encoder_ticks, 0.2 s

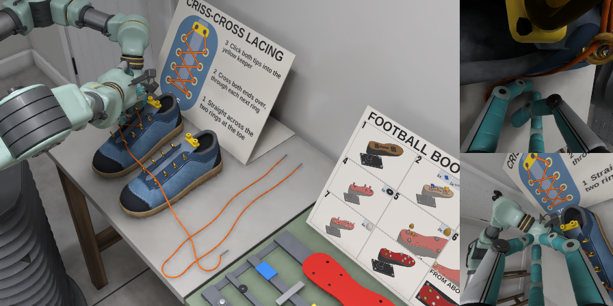R joints 129 13 -131 112 -37 -15 -12, 506 137 202, 32 85 -42, -15 -39 -91, 11, tips 0 -13 147, 12 7 147, -12 7 147. L joints 91 47 -95 89 -89 95 -108, 487 198 20, -23 -44 -87, -41 -77 49, 21, tips 0 -28 101, 12 -7 147, -12 -7 147. Torso joints 203. Base. Camera 460 -954 1000, 18 69 -70, 97 -26 0
3514,2198,553,3319,1625,1878,1914,11,0,-13,147,12,7,147,-12,7,147,3081,2583,967,3062,1037,3125,817,21,0,-28,101,12,-7,147,-12,-7,147,203,0,0,2048

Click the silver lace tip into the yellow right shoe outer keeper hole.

3514,2198,553,3319,1625,1878,1914,11,0,-13,147,11,7,147,-12,7,147,3077,2582,967,3059,1036,3122,815,21,0,-28,101,12,-6,147,-12,-7,147,203,0,0,2048
